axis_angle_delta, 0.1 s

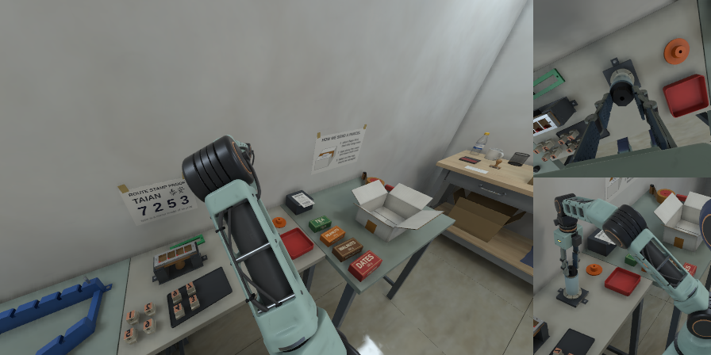R 600 -15 1015, -1 1 -100, 0 -100 -1, 44. Base. Camera 5 104 1541, 81 -30 -50, -34 -94 0

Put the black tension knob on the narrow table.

position: 0.0 0.0 -0.1; rotation: -0.01 0.00 -1.00 13.7; gripper: 0.4
